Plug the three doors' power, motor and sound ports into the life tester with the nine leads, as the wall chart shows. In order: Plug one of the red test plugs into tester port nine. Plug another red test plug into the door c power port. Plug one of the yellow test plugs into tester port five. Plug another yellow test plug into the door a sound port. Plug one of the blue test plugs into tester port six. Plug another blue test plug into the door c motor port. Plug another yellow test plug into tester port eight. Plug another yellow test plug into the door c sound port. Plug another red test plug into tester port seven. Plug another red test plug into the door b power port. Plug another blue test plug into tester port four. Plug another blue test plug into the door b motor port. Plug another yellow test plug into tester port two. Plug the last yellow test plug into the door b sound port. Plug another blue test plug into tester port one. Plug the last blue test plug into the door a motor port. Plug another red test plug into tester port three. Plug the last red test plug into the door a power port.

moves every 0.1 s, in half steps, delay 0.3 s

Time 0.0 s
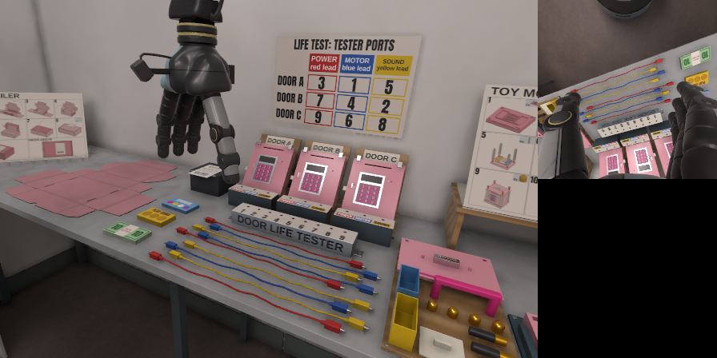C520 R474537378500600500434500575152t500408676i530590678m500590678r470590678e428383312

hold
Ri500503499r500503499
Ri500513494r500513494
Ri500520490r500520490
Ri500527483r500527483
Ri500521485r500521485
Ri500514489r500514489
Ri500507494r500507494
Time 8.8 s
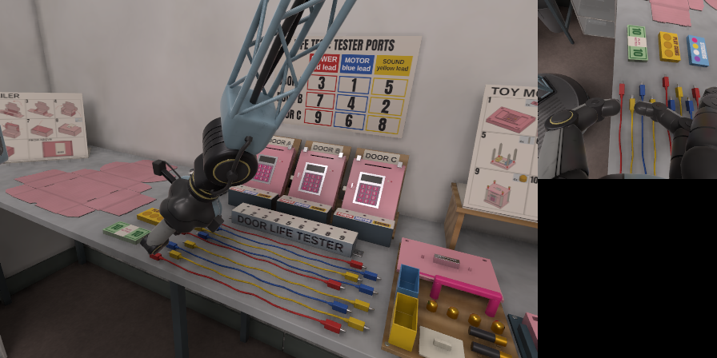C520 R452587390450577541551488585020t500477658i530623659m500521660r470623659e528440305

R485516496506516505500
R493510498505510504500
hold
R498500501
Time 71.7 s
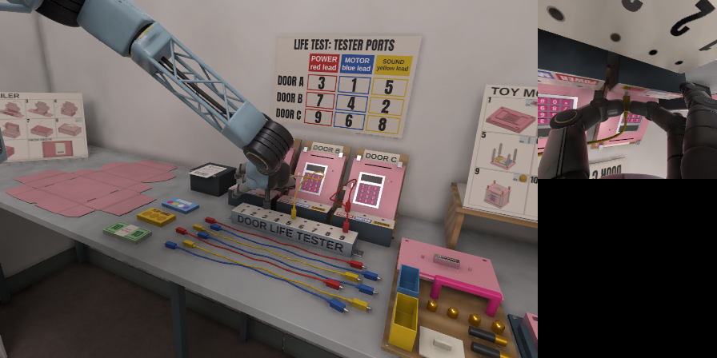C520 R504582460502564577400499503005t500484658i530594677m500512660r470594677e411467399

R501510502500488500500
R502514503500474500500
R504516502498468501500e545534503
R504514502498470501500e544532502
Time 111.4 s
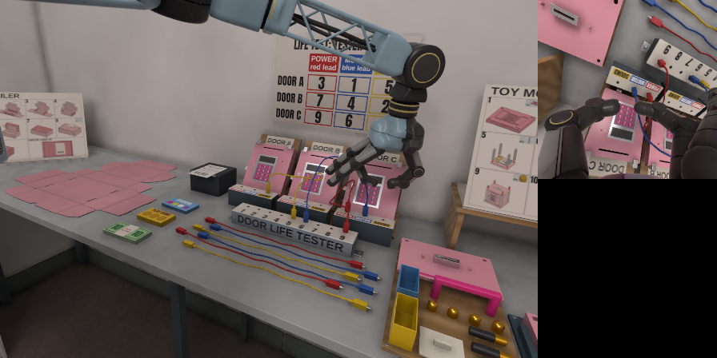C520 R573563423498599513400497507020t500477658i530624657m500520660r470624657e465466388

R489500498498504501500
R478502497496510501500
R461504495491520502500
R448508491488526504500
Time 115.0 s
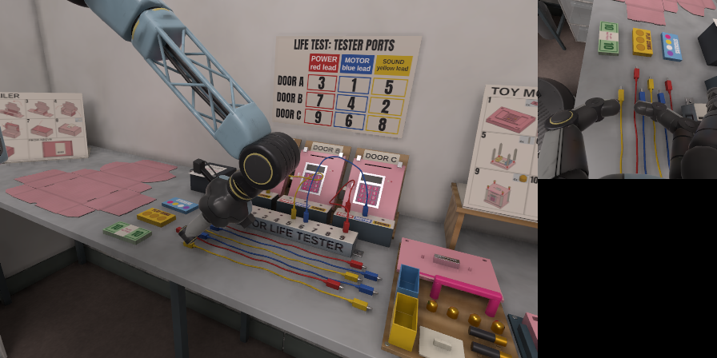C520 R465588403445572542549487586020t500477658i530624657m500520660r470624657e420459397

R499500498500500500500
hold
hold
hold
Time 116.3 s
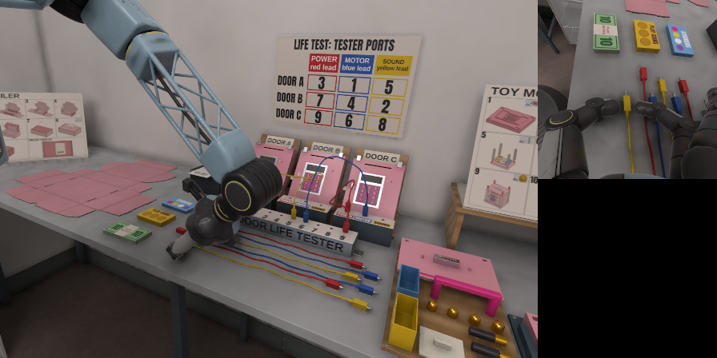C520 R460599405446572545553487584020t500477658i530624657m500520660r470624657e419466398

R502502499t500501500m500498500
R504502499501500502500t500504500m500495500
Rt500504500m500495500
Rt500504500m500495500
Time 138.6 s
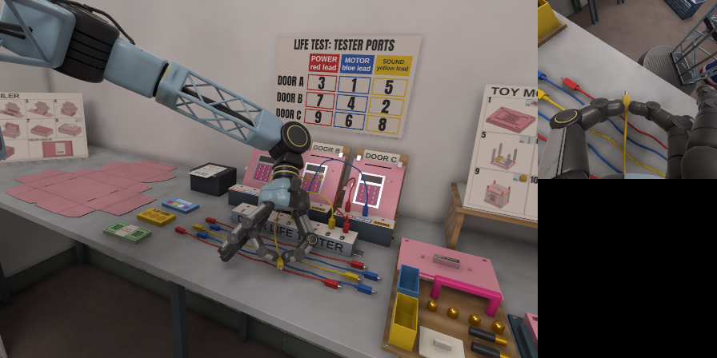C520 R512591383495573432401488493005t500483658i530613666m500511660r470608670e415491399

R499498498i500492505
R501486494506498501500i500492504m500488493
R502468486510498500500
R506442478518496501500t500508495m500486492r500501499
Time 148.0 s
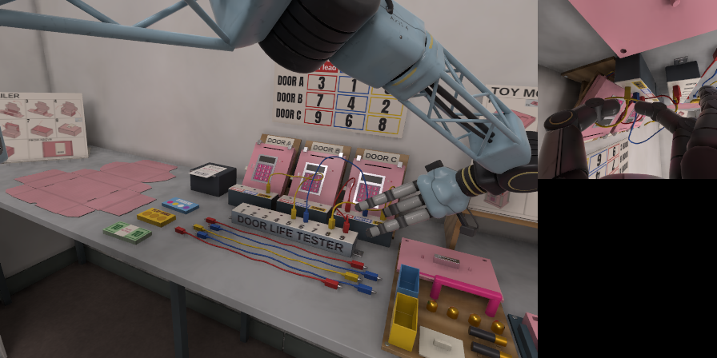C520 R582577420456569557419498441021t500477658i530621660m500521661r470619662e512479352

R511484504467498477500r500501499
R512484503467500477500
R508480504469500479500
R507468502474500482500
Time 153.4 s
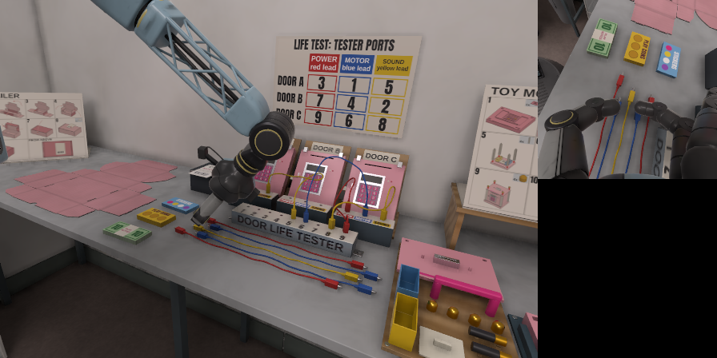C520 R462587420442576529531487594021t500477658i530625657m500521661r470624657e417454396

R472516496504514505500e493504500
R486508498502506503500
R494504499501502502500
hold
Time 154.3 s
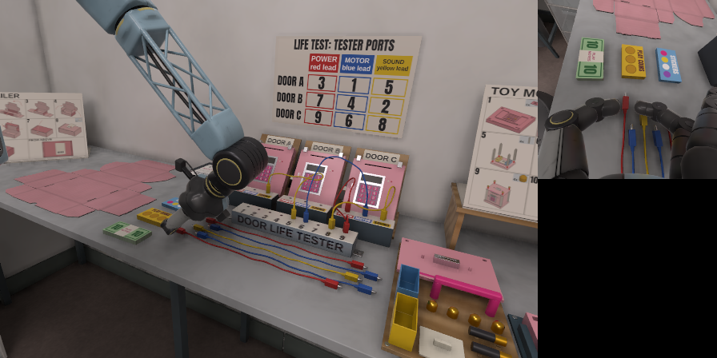C520 R451592419444571543549486586021t500477658i530625657m500521661r470624657e415454396

R495532506
R498524504500500497500
R501514502e492514503
hold
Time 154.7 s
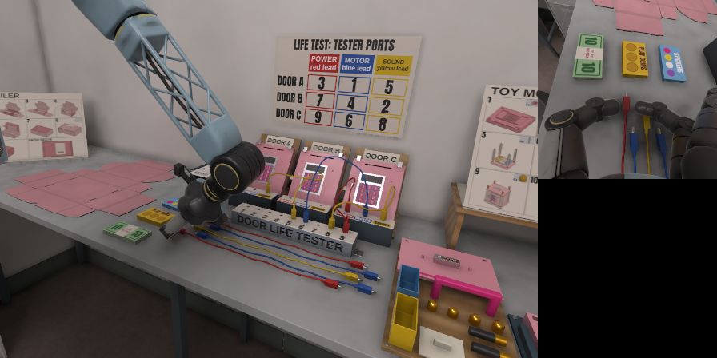C520 R450597420444571543549487586021t500477658i530625657m500521661r470624657e415458397

R500504500
hold
hold
R500502500501500502500t500503500m500496499
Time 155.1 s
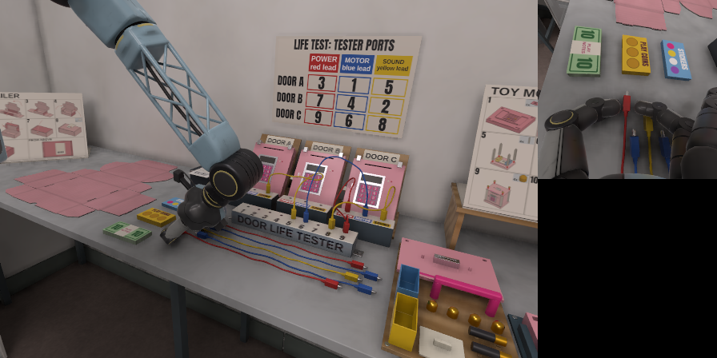C520 R450599421445572543549486586020t500477658i530625657m500521661r470624657e414460398

R502502499502500503500t500504500m500494499
hold
Rt500503500m500495500
Rt500503500m500495500
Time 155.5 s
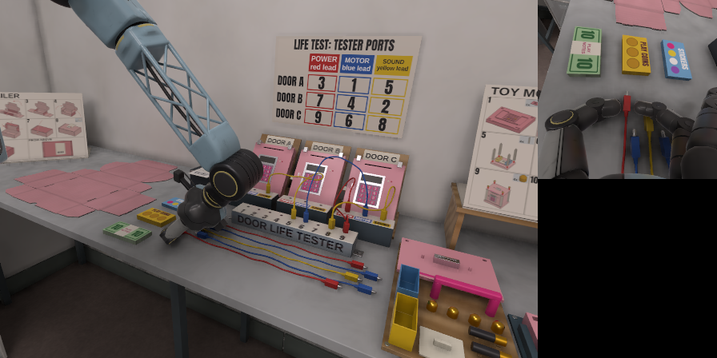C520 R450599421444571543549487586015t500479657i530625657m500518660r470624657e415460398

Rm500495500
Rt500499500m500499499
R499498498t500504498i500498502m500491495r500497503
R498488497t500510494i500494505m500483489r500493506
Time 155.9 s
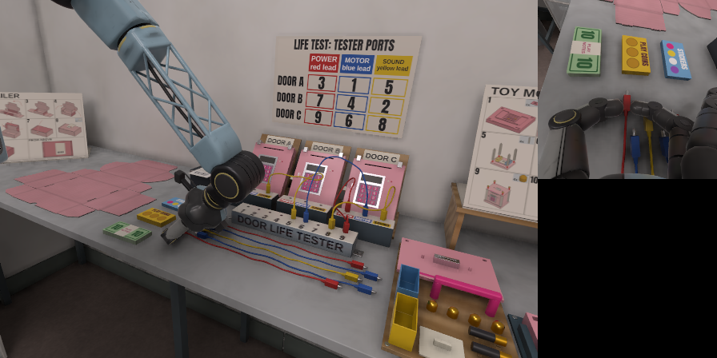C520 R450599421444571543549486586008t500482658i530625657m500514660r470624657e416460398

R498472497t500512493i500491508m500481488r500493506
R499464496t500508495i500492507m500487492r500492506
R499466496t500507497i500492506m500490495r500492506e488476494
R499480498i500492506r500492506e488486497
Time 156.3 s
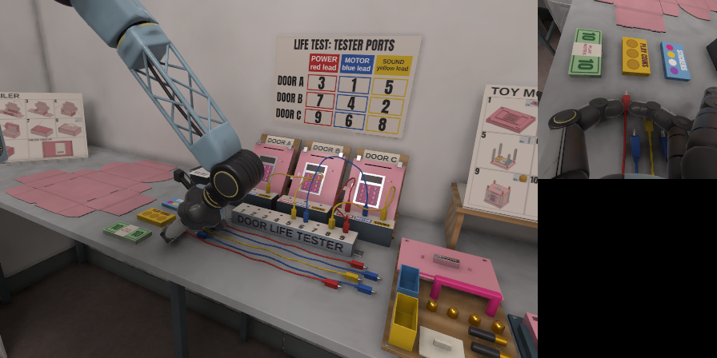C520 R450596420444571543549486586005t500483657i530619662m500511659r470619662e415457397

Ri500494504r500492505
Rr500492505
R500500497r500492505
Ri500497502r500492504
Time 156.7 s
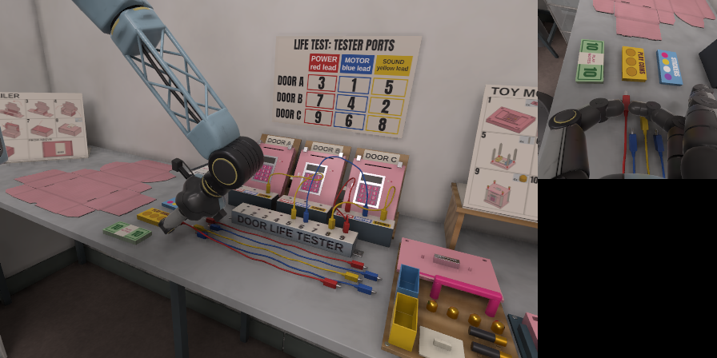C520 R450592420444571543549486586005t500483657i530609670m500512659r470610669e413454396

hold
Re518486497
Ri500499500m500490495r500495502e541468491
Rt500507496i500501499m500489494e549460488
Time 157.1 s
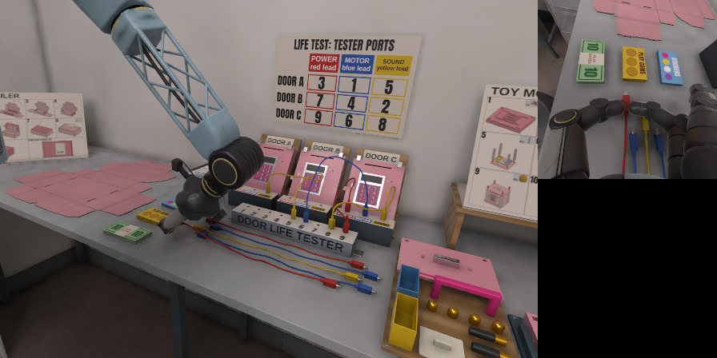C520 R450592420444571543549486586005t500483657i530606671m500512659r470599674e414454396

Rt500509495i500499500m500486492e546464488
Rt500508495i500496502m500487493r500498501e548466487
Rt500509495m500486493e549466485
Rt500507496i500495503m500489494e548468484
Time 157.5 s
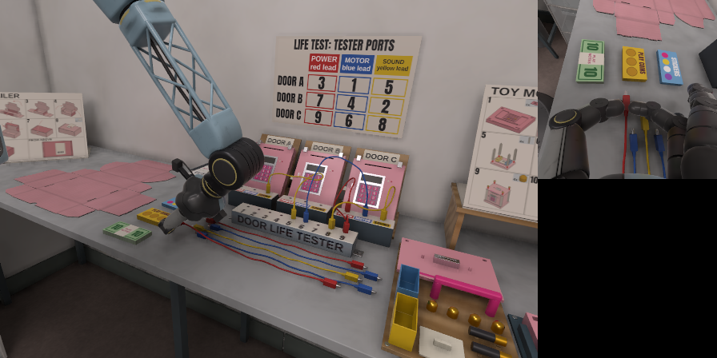C520 R450592420444571543549486586005t500483657i530605672m500512659r470595676e420449395

Rt500509495i500496502m500486492e545470483
Rt500507497m500490495r500499500e551472481
Rt500507496m500489494e548472481
Ri500499500r500501500e548476481
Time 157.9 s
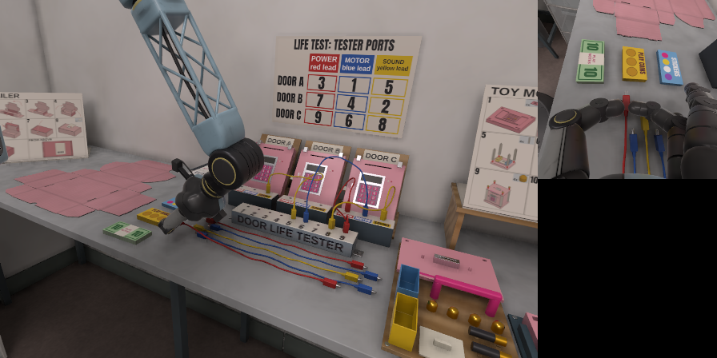C520 R450592420444571544549486586005t500483657i530599675m500512660r470594677e433440391

R500498500t500509495i500499500m500486493e547476479
Rt500507496i500498501m500489494r500500501e547478479
R496494498499498498500i500497501r500499500e533478480
R484486495498494497500
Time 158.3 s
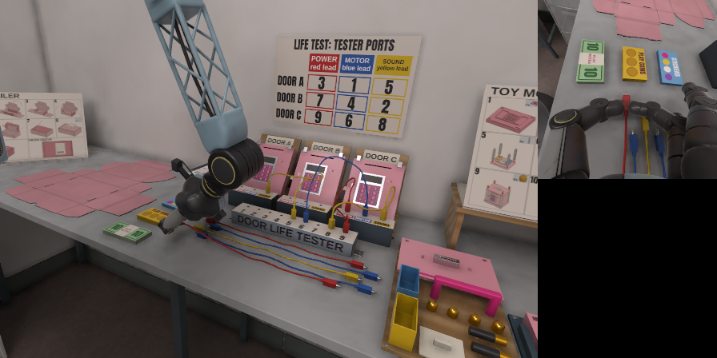C520 R449592420444571544549486586005t500483657i530597676m500512660r470595676e444435386

R466474488496490495500
R445460484496484491500m500490495
R426456476493478488500r500501500
R415458471492474486500i500501500m500489494e412438484
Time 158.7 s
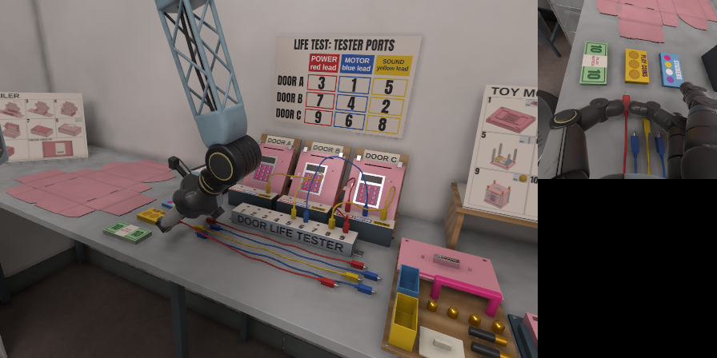C520 R446589419444572541546486588005t500483657i530594677m500512660r470593677e445430383

R410466470494472485500t500509494m500486492e404444483
R409476469492470483500t500510494m500484491
R411486469493468480500t500512493m500482489
R418490472494466479500t500513492m500480487
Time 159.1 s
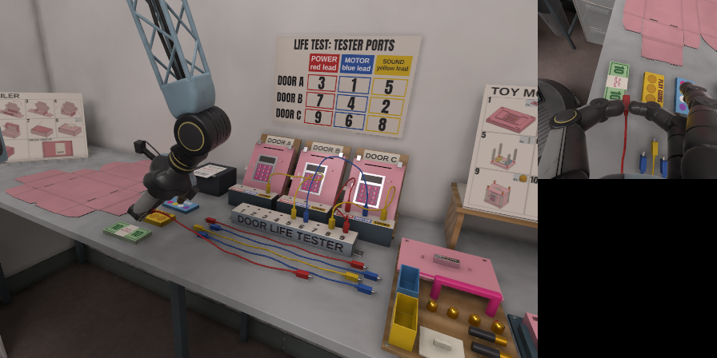C520 R429581413446579528528487595005t500483657i530595676m500512660r470594676e428417380

R424492472495466481500t500515490m500478485
R431490475497466480500e411474475
R441492475500466480500t500516490m500476485e415478474
R447492477500466480500t500514491i500499500m500478487
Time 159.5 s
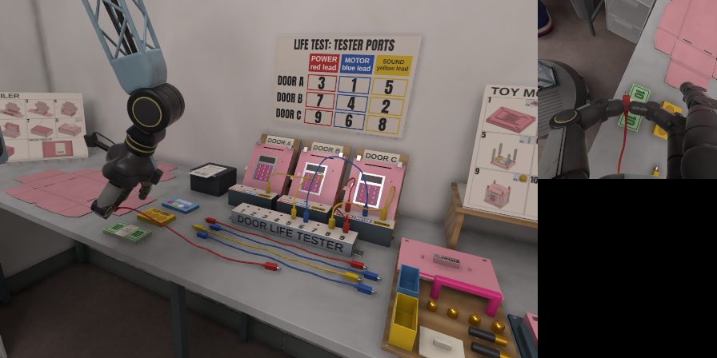C520 R412578407453587512503488599005t500484657i530595677m500512660r470594677e410409375

R457494480501468479500t500512493i500498500m500482490r500498500
R462492483503468480500m500483490r500499500
R468492484504468482500t500513492i500501500m500481488
R478492484505468481500t500512493i500501500m500483490
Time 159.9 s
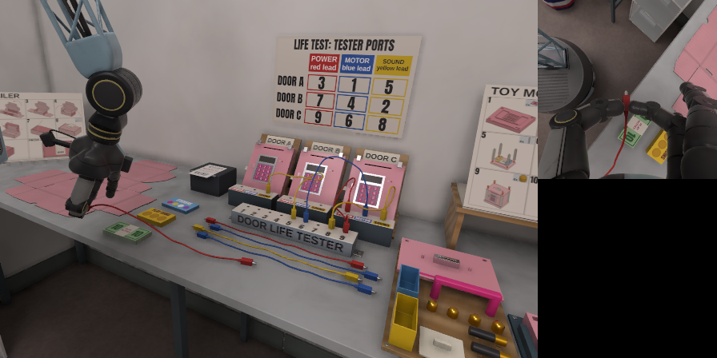C520 R401577402465594502477489597005t500484658i530593677m500512660r470594677e393404370

R486492485507466480500t500510494m500485492
R492492486508466481500t500509495i500498500m500488493
R500494490510468483500i500499500e485482476
R508494491510468483500t500510494i500501500m500485492r500501500e495482481
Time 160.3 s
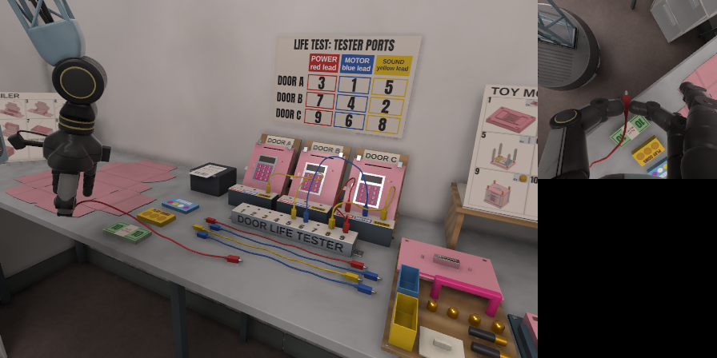C520 R396575399478598499453490588005t500484658i530594677m500512660r470593677e382400363

R518492494512468483500t500509495i500501500m500488493e502480483
R521492494514468485500t500510494m500485492e515480486
R528494497512470486500t500512493m500483490
R533494497512472489500t500513492i500501500m500480488
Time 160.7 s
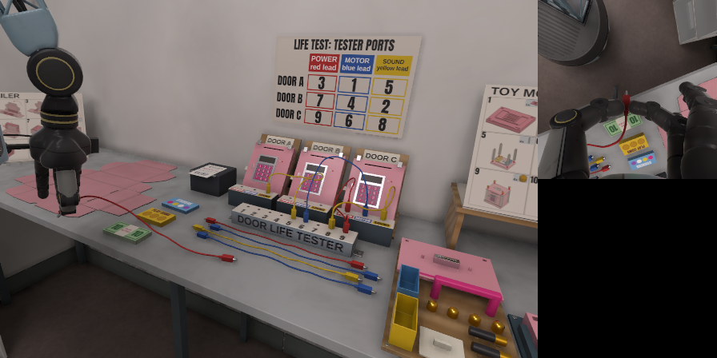C520 R397574397490599503432491573005t500484658i530594677m500512660r470594677e381396359

R533494500513476490500t500515491m500478486
R530496500511480492500t500516490m500476485e567484502
R524496502508486494500e554490502
R517498500505488496500t500514491i500499500m500478486e533494500
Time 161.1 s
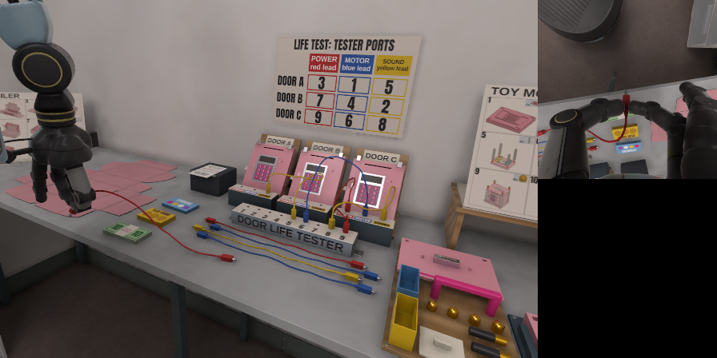C520 R404573397497599511417492556005t500484658i530595677m500512660r470594677e392392358

R520498500505490496500t500511493i500498500m500483490r500497501
R520498500505490496500t500508495i500497501m500489494e473502498
R516498501506490498500i500499500r500499500e455506497
R528498504508486497500
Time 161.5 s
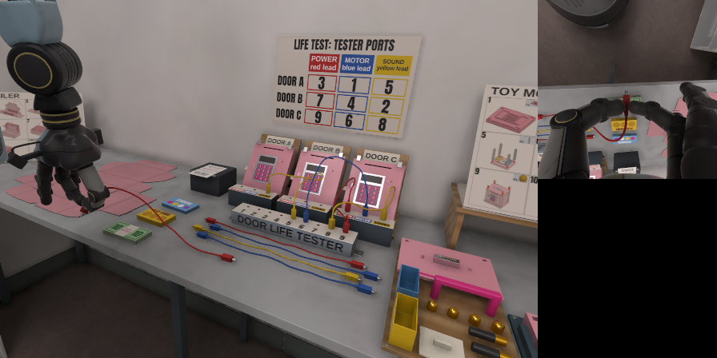C520 R409572397500599515412493547004t500484658i530594677m500512661r470594677e398391358

R545496503511480494500i500501499r500502499
R558494506515474494500
R570492510518472494500i500502500m500487493
R581494511520470493500t500511493i500502500m500484490r500501500
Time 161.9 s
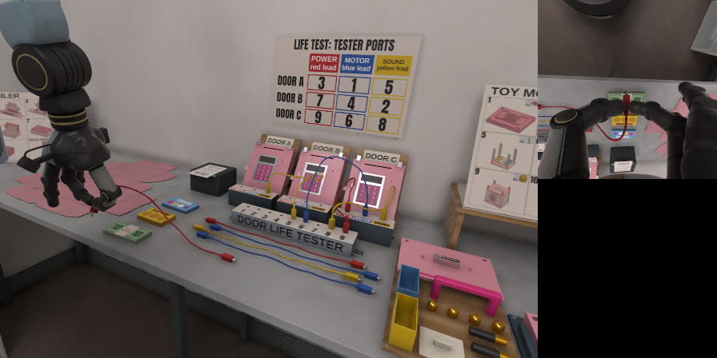C520 R415572398500598520407493537005t500484658i530592677m500512661r470593677e388394358

R592494513520470493500t500512492m500481488
R596494515519470495500t500514491m500479487r500501500
R602496515520470497500t500515490m500477485
R605496516519470498500t500516490m500476484
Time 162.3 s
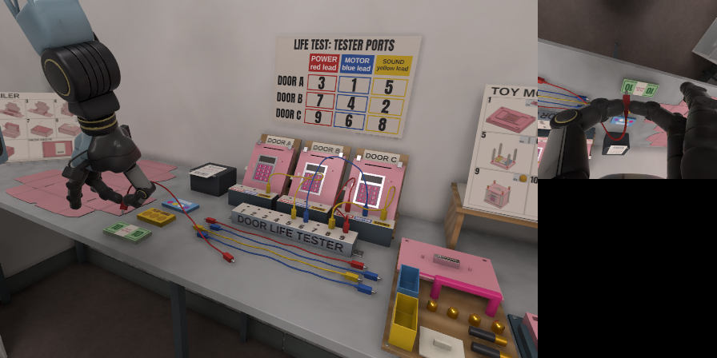C520 R432570400498594533401493514004t500484658i530595676m500512661r470594676e383401364

R606494517519472498500e583542550
R608494516517474500500e592542545
R606496517517474502500e601542541
R607496519517476502500e607540532
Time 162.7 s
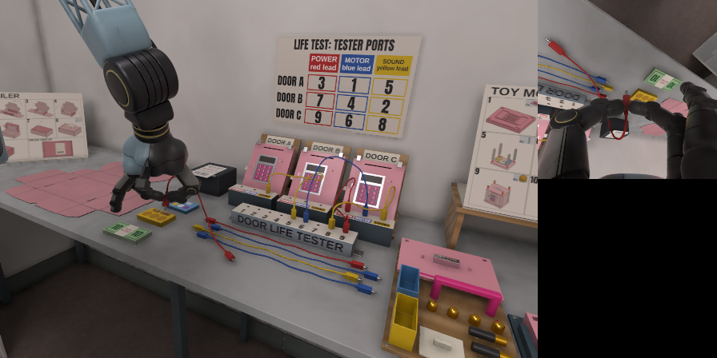C520 R454569404491589544401494491004t500484658i530595676m500512661r470595676e398409374

R607496519515476504500e609540525
R606496520514478502500e607540519
R607496519512478503500t500514491i500499500m500478486r500499500e606542515
R607496519514480505500t500512492i500498501m500482489r500498501e606544507
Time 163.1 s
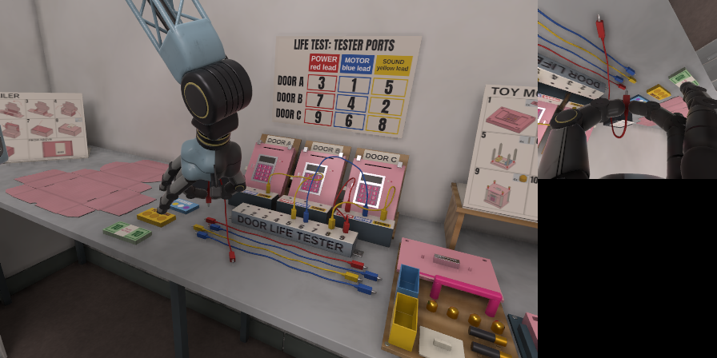C520 R476568408481584551404495472004t500484658i530595676m500512661r470595676e420418381

R607496519514480505500t500511493i500499500e605546503
R606496520514480505500t500509495i500498501m500487493r500498501e603548497
R604494521512480506500t500507495i500499500m500488494r500499500e602550493
R606496520511482504500t500508495i500501500m500487493r500501499e600554489
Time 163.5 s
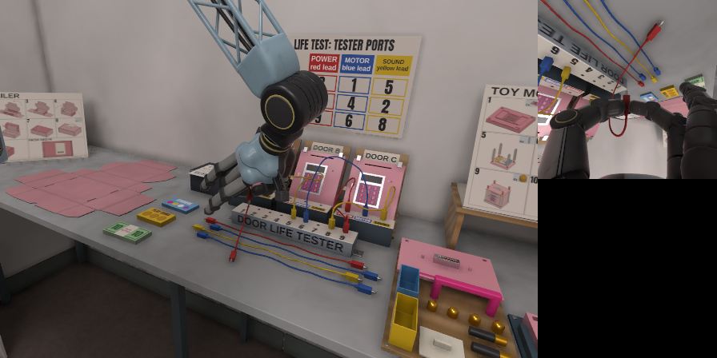C520 R499567412470579554410495456004t500484658i530593677m500512661r470593677e442427383

R607496522511482504500m500488493e596554485
R603498520511482504500t500509494m500486492e597560479
R590512517509486506500t500511493i500500499m500484490e587564479
R571526514508490504500t500512492m500481488r500501500
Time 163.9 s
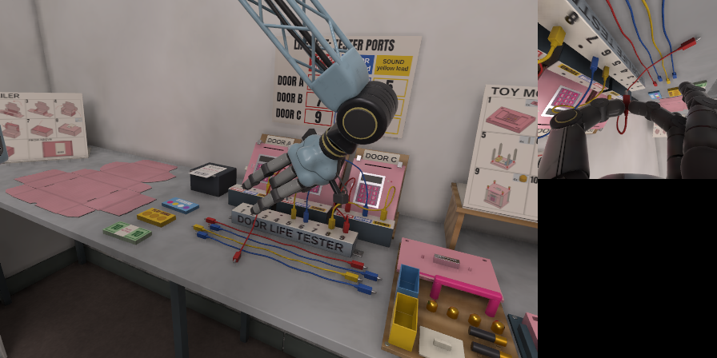C520 R521566416458573554418495443004t500484658i530594677m500512661r470593677e463438381

R543546510507494502500t500514491i500501499m500479486
R520560507t500515490m500477485
R507556502t500516490m500476484
R500538500
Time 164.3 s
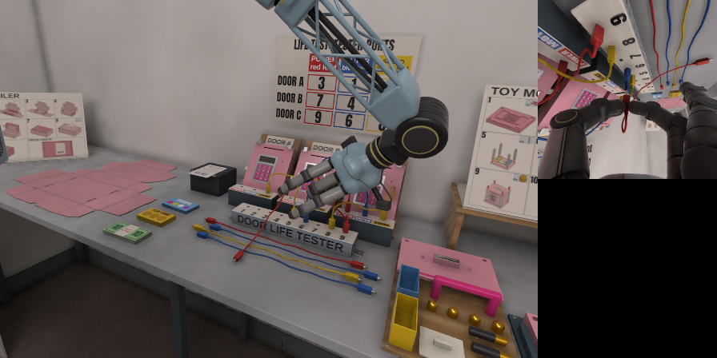C520 R537572419450569553424495435004t500484658i530594676m500512661r470595676e480452377

R499518498t500515491i500499501r500499500
R499508498t500512493i500497501m500480488r500497501
Rt500509496i500496502m500485492r500496502
Rt500508496i500498501m500486493r500499501
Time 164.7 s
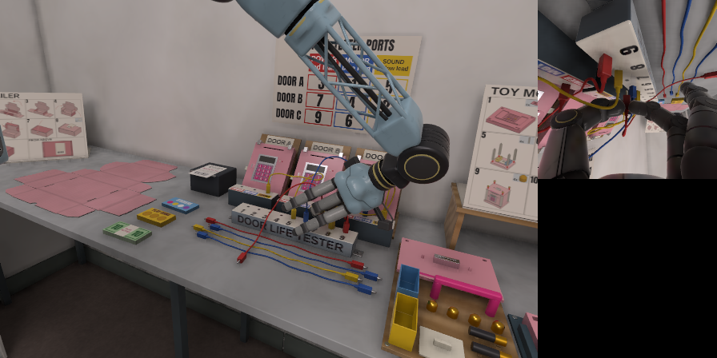C520 R537581419451568554424496435004t500484658i530595676m500512661r470594676e483459376

Ri500501500r500501500
Rm500486492r500502499
R500500500
R500508500
R500516500
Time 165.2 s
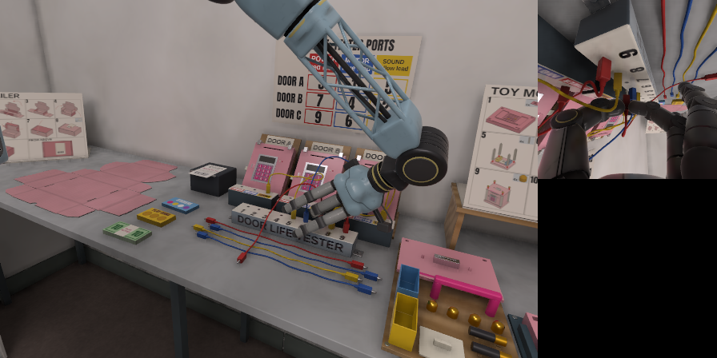C520 R537581419451569554424496436004t500484659i530593677m500511661r470593677e482459376

R500520500503500500500i500501499
R500518500
R499516498
R499512498
R499508498t500509495i500501500m500485491r500501499
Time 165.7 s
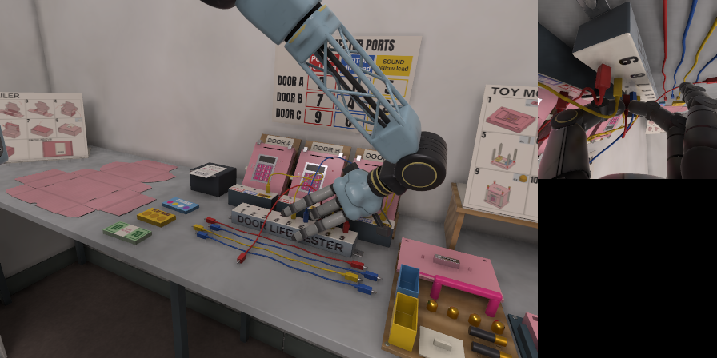C520 R537584419451568555424497435004t500484659i530593677m500511661r470594677e484462376

Rt500511494m500483490
R500506500t500512493m500480488
Rt500514492m500478486
Rt500516490m500475483
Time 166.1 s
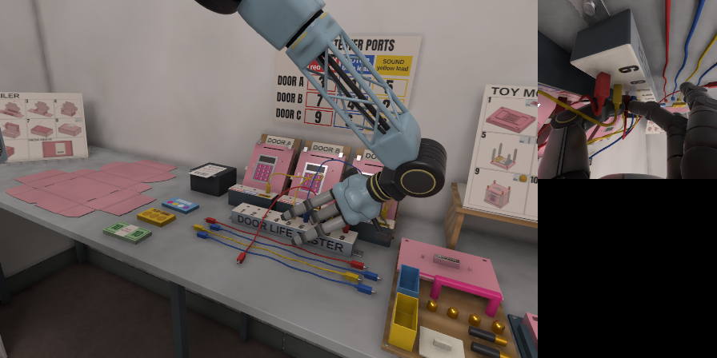C520 R537586419451568555424497435004t500484658i530595676m500511661r470594676e484462376

R499508498t500517489m500474482
R499512498
R499512498
hold
